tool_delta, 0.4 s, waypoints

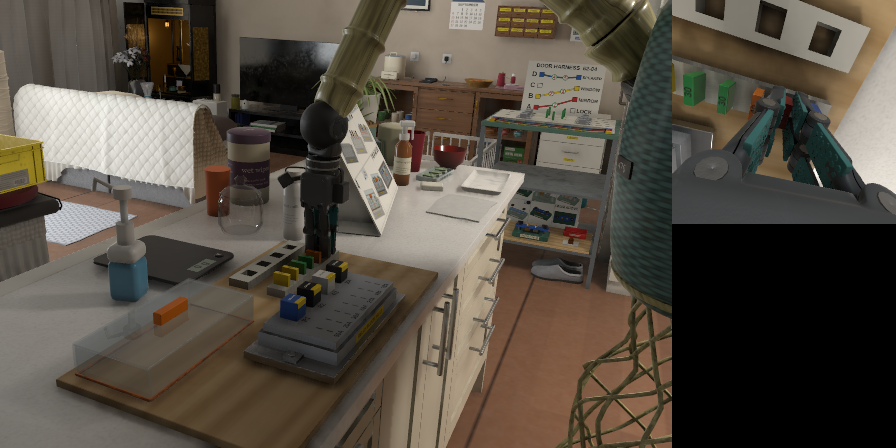R -12 421 1107, 1 100 0, 42 0 91, 10. Base. Camera 472, 1 32 95, 100 -4 0

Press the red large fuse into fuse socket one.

R500500491499501501491 B500500500
